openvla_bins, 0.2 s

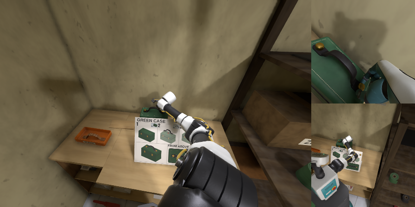R 65 61 956, 0 80 60, -9 -60 80, 4, tips 15 33 125, 15 62 125, 7 44 68, -10 40 60, -21 40 55. Base. Head -54 37. Camera 1568, 0 -80 -60

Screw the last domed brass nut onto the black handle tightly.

128 127 128 129 187 173 0 128 128 128 128 128 128 128 128 127 128 128 127 128 128 127 128 128 128 128 128
